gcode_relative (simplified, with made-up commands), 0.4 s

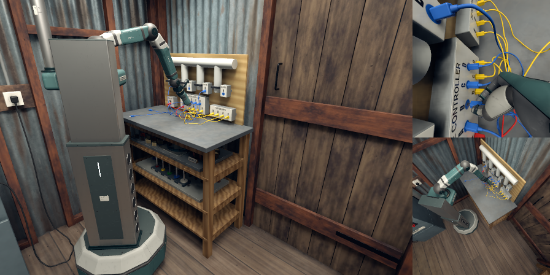R 556 -454 959, 88 -23 -42, -48 -35 -81, 1, tips 15 34 124, 16 56 126, 6 45 63. Base. Camera -1179 -460 1325, 93 -7 -35, -7 -100 1

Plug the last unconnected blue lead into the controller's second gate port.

G91 G1 X11.2 Y-7.6 Z3.3 A0.0 B0.0 C0.0 S0.0
M100 (thumb) 1.0 9.3 -6.1
M100 (index) 1.4 -8.7 -6.0
